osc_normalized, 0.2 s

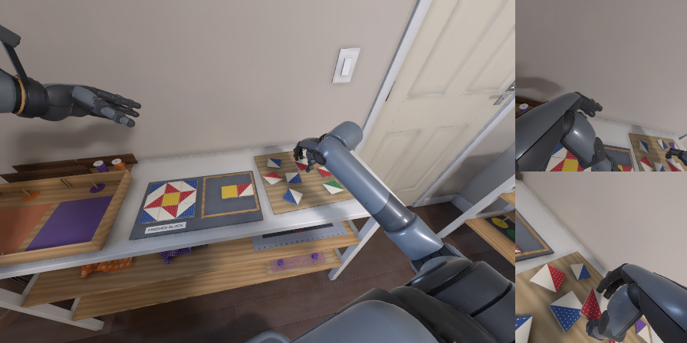R 553 -402 80, 12 -4 -99, 99 -1 12, 48, tips 17 13 123, 26 77 124, 6 78 124, -13 41 59. L 608 78 338, -7 -81 -58, -99 -3 17, 96, tips 17 13 122, 29 -106 124, 6 -107 125, -18 -107 121. Camera 127 -32 531, 68 -29 -68, -39 -92 0

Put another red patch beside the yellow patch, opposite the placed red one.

[0.059, 0.164, 0.041, -0.065, -0.142, 0.157, 0.31, 0.000, 0.000, 0.000, 0.000, -0.007, 0.001, 0.000, -0.010, -0.001, -0.001, 0.006, -0.005, 0.000, 0.000, 0.000, 0.000, 0.000, 0.000, -1.00, 0.000, 0.000, 0.000, 0.000, 0.000, 0.000, 0.000, 0.000, 0.000, 0.000, 0.000, 0.000]
